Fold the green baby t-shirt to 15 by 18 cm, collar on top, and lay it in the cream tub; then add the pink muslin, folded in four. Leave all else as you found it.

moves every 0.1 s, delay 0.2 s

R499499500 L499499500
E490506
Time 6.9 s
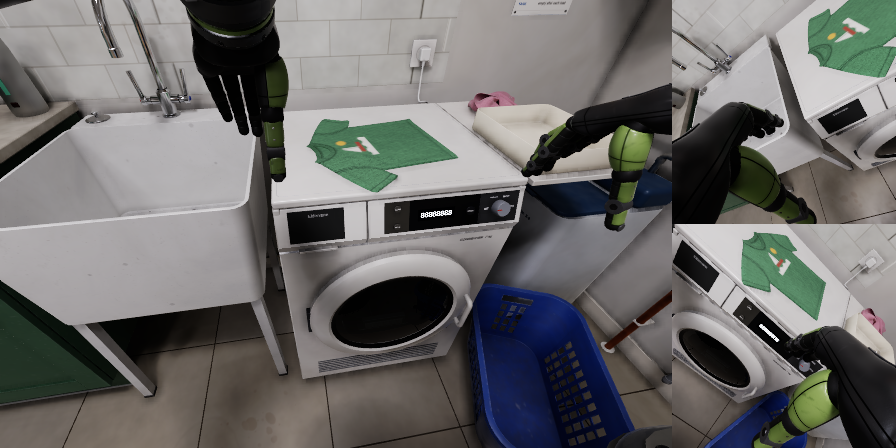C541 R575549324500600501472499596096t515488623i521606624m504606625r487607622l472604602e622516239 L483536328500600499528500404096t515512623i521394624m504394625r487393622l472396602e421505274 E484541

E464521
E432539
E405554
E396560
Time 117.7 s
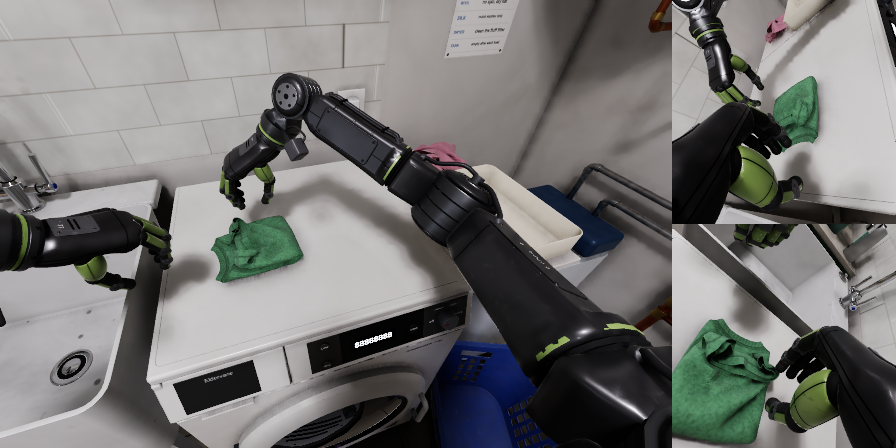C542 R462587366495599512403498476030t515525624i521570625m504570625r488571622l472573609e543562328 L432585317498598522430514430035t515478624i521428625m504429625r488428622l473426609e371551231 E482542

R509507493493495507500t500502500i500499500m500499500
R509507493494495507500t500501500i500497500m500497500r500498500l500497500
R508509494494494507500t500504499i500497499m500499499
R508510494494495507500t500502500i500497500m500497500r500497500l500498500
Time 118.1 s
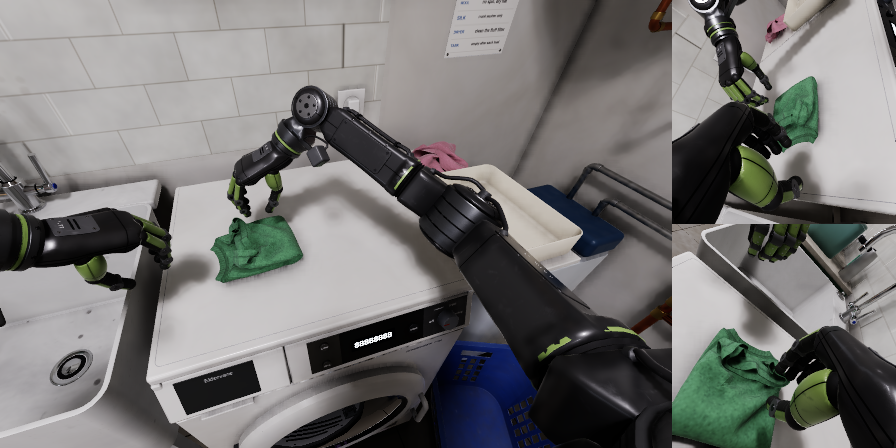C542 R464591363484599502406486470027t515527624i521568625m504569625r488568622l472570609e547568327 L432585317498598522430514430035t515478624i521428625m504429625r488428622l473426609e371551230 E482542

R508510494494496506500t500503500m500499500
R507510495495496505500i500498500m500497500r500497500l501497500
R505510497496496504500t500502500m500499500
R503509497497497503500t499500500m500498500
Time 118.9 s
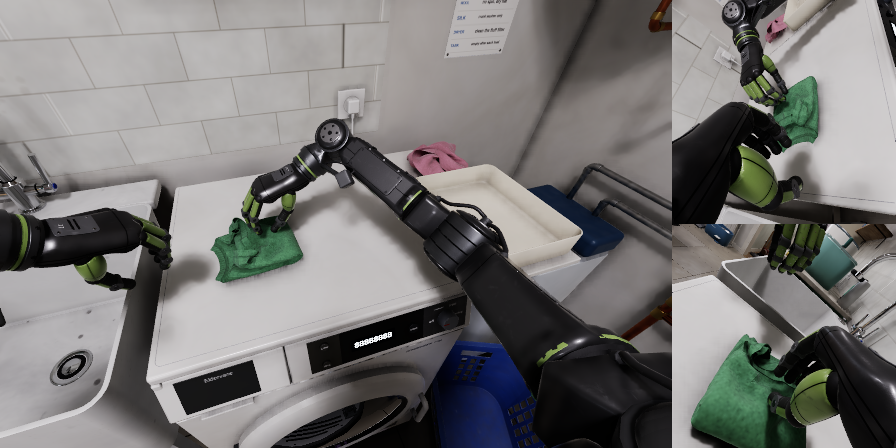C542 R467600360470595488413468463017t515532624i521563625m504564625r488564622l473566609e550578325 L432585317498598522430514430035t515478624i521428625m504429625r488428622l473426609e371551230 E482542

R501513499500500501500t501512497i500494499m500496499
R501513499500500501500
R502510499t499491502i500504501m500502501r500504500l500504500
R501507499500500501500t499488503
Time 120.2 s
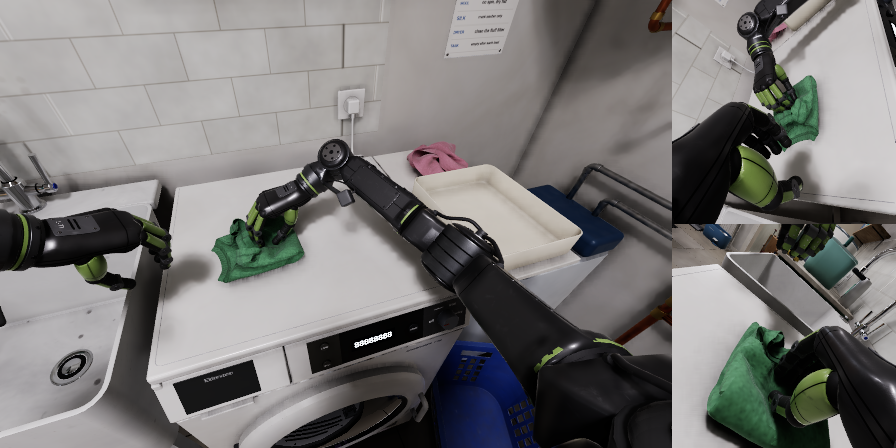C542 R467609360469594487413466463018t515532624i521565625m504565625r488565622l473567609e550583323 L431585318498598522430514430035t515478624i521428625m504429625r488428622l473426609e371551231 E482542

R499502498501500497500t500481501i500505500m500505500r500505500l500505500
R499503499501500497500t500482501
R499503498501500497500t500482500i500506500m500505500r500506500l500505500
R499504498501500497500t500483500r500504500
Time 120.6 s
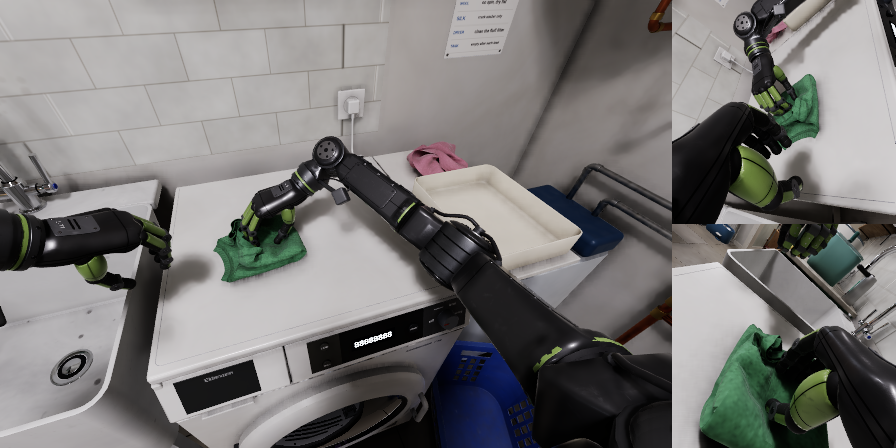C542 R466608360472595489412469463033t515522624i521570625m504570625r488571622l473573609e549582324 L432585318498598522430514430035t515478624i521428625m504429625r488428622l473426609e371551231 E482542

R498504498501500497500t500482499i500506500m500506500r500506500l500506500
R498504498501500497500l500504500
R499505498501500497500t500484499i500505500m500506500r500506500l500506500
R499505498501500497500r500504500
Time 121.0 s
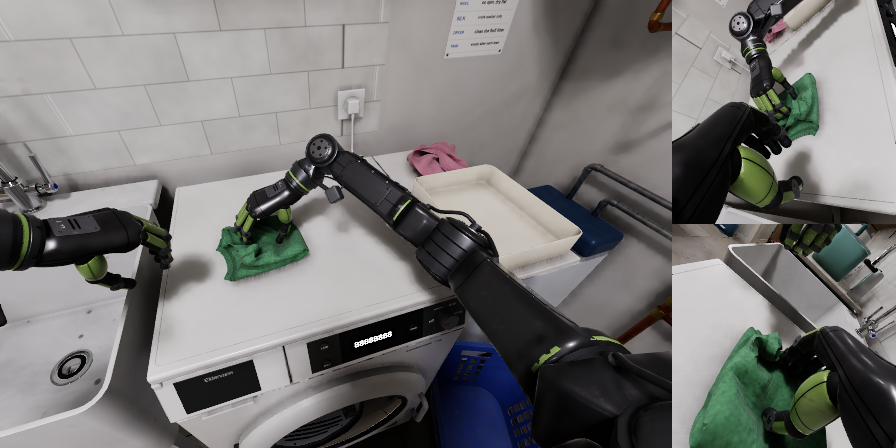C542 R464608359476597490411474462050t515512624i521576625m504576625r488577622l472579609e547581324 L432585318498598522430514430035t515478624i521428625m504429625r488428622l473426609e371551231 E482542

R499504498501500497500t501486499i500506500m500506500r500505500l500504500
R499504498501500497500t501490500l500504500
R498504498500500497500t501490499i500506500m500506500r500505500l500505500
R498504497500500498500t501493500r500504500
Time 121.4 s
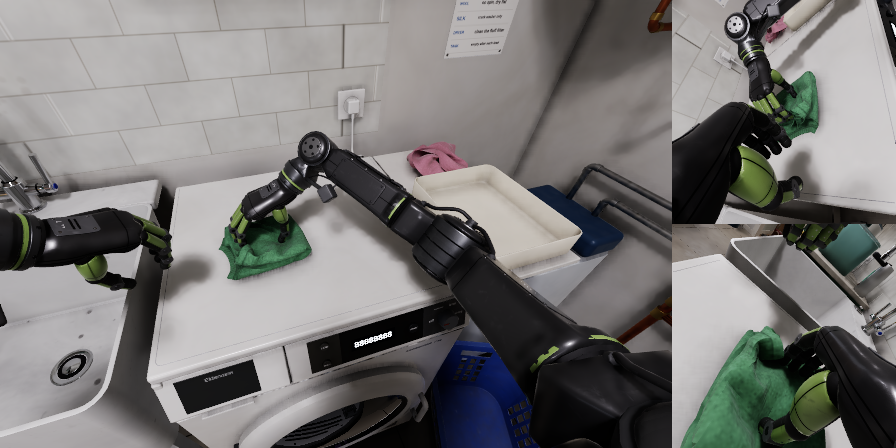C542 R463608359481598493410479462066t515501623i521582625m504583625r488583622l472585609e546579324 L432585318498598522430514430035t515478624i521428625m504429625r488428622l473426609e371551231 E482542

R499504498500500499500t501493499i500505500m500505500r500506500l500504499
R499504498500500499500t501496500l500503499
R499504498500500499500t501495499i500506500m500505500r500506500l500505498
R499503498500500499500t501498500
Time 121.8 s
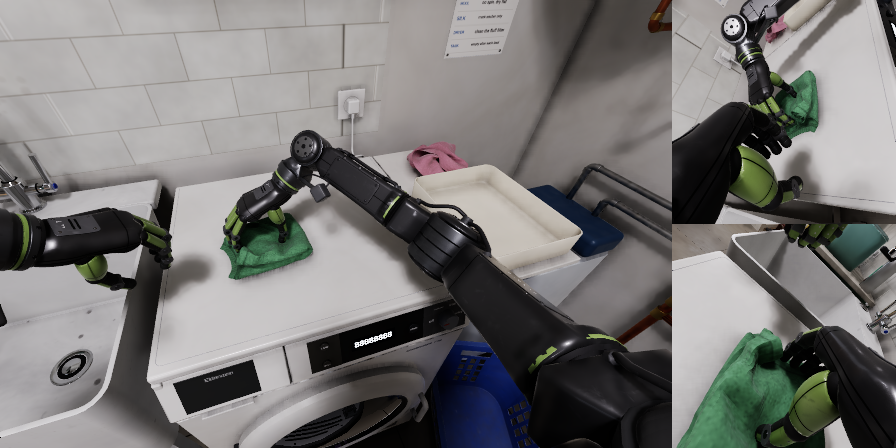C542 R462608358484599494409483461078t515495623i521588625m504589625r488589622l472590609e544578324 L432585318498598522430514430035t515478624i521428625m504429625r488428622l473426609e371551231 E482542

R498503498500500499500t501497500i500506500m500506500r500506500l500505498
R498503497500500499500t501499500r500504500
R498502497500500499500t501498500i500506500m500506500r500506500l500506497
R498502498t501500501
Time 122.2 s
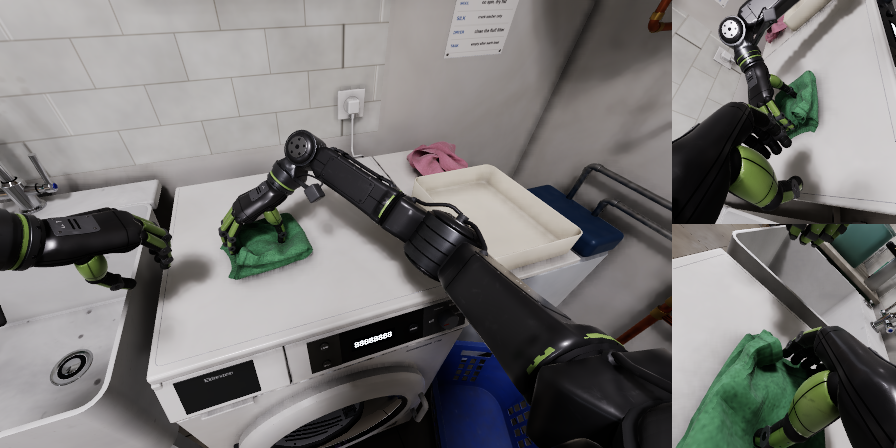C542 R460609357487599494409486461088t515492623i521595625m504594625r488596622l472595607e542577324 L432585318498598522430514430035t515478624i521428625m504429625r488428622l473426609e371551231 E482542

R498502497500500500500t501499501i500505500m500506500r500506500l500505497
R498501497t501501501
R497501497t501500500i500505499m500506500r500506500l499506497
R497501498500500500500l499506497
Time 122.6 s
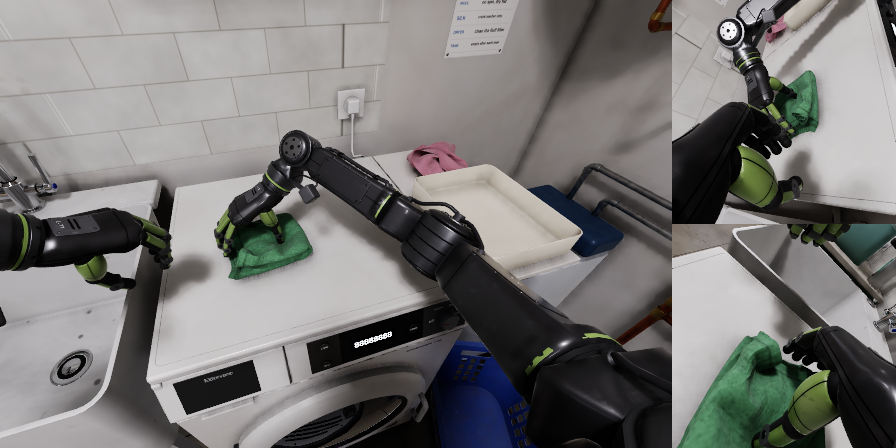C542 R459609356489599495409488461096t515488623i521602625m504601625r487602622l473597606e541577324 L432585318498598522430514430035t515478624i521428625m504429625r488428622l473426609e371551231 E482542

R498501498m500503500l499506497
Rt501503501
Rt500504501
Rt500505501
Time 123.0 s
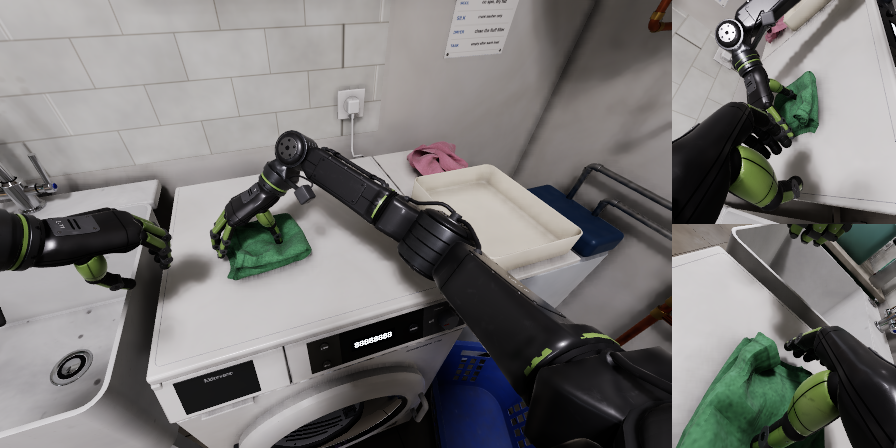C542 R458609356489599496409488461096t516486622i521606624m504606625r487607622l472604602e540576324 L432585317498598522430514430035t515478624i521428625m504429625r488428622l473426609e371551231 E482542

hold
Rt500505501
hold
hold
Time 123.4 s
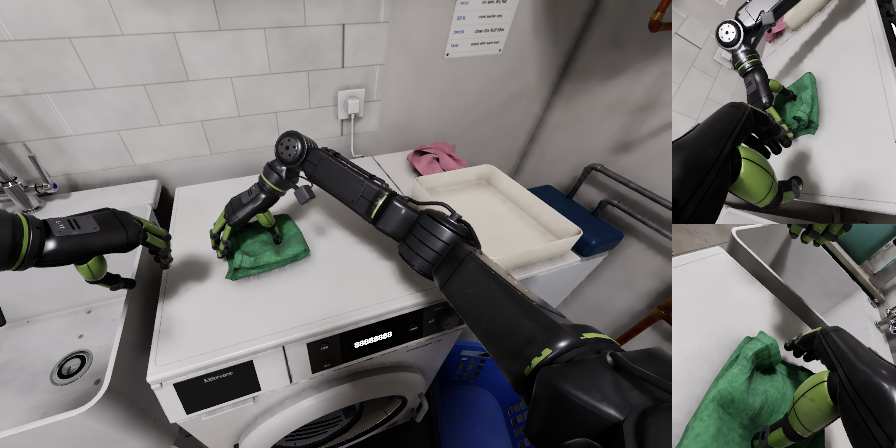C542 R457609356489599496409488461096t516490623i521606624m504606625r487607622l472605602e540576324 L432585317498598522430514430035t515478624i521428625m504429625r488428622l473426609e371551231 E482542

Rt500503501
hold
Rt500501500
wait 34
Rt500502500
R501500499
R501497499
R501492499
R501488498
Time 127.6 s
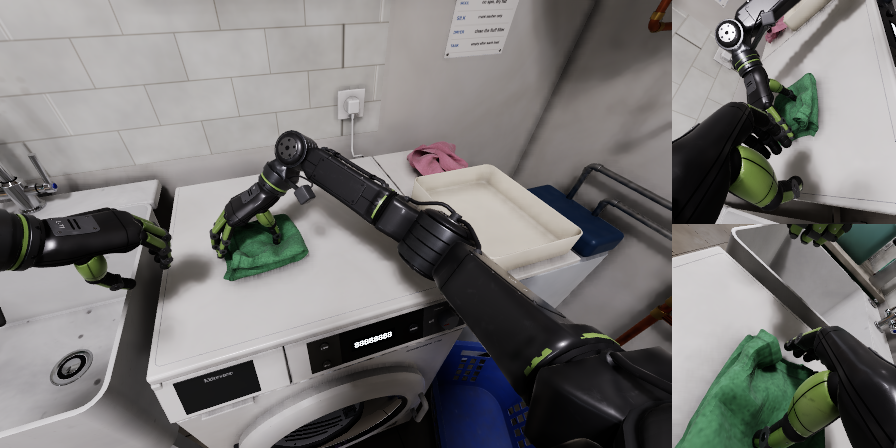C542 R458609356489599495409488461096t515491623i521606624m504606625r487607622l472605602e540576324 L432585317498598522430514430035t515478624i521428625m504429625r488428622l473426609e371551231 E482542

R502486499t500499500
R503485500500501500500t500497500
R505484501t500496500
R507483502501501500500e506489504
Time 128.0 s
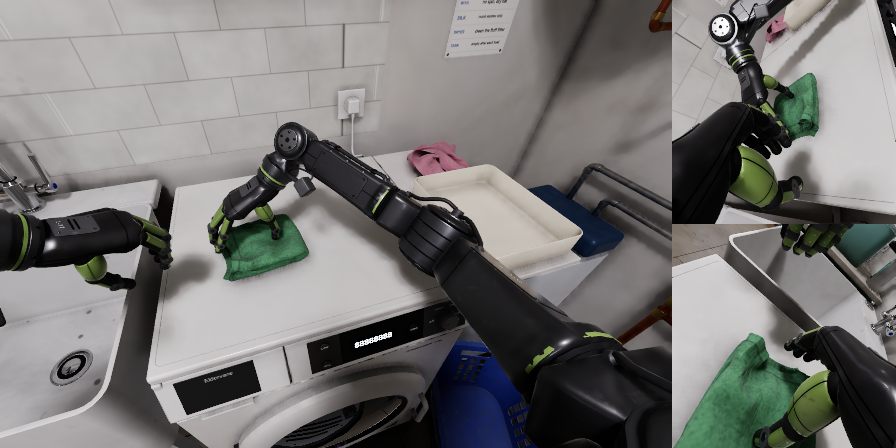C542 R458604356489599495409488461096t515491623i521606624m504606625r487607622l472605602e540575324 L432585317498598522430514430035t515478624i521428625m504429625r488428622l473426609e371551231 E482542

R510483504501501499500t500499500
R512483505500502499500
R512483504500502499500
R512484504501502499500
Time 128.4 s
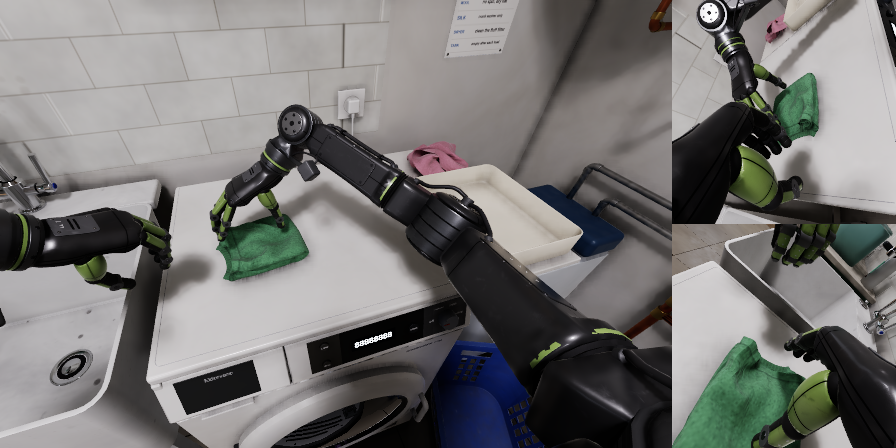C542 R461597357490599496408489463096t515488623i521606624m504606625r487607622l472605602e542571326 L432585317498598522430514430035t515478624i521428625m504429625r488428622l473426609e371551231 E482542

R512487504
R510489503500501499500
R508491503500501499500
hold
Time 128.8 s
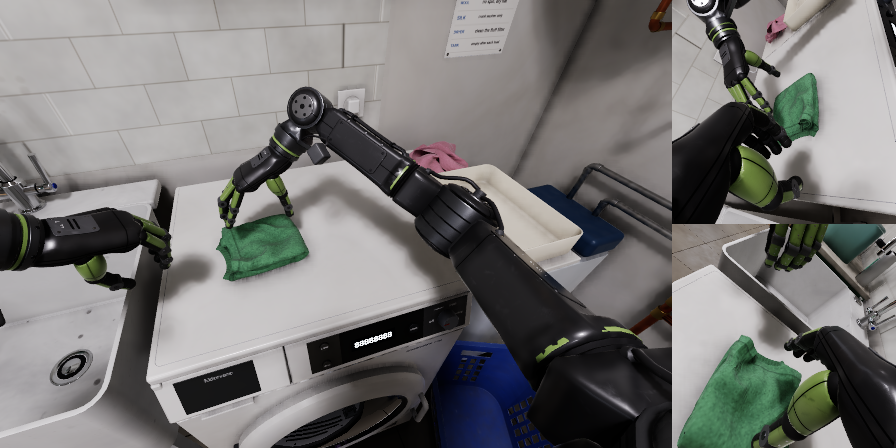C542 R466591359491600497407491465096t515488623i521606624m504606625r487607622l472605602e545568327 L432585317498598522430514430035t515478624i521428625m504429625r488428622l473426609e371551231 E482542

hold
hold
R501499499
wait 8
R505501501t500505501i500496501m500497500r500497500l500498501
R509503503500499501500t500509502i500495501m500499500r500492500l500494503
